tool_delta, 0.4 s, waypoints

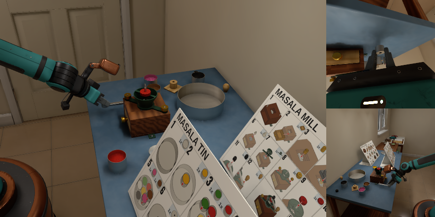R -217 699 1016, 46 75 47, -71 0 70, 22. Camera 747, 0 58 81, 100 -1 0

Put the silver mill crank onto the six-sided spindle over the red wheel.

R408486433531492533479
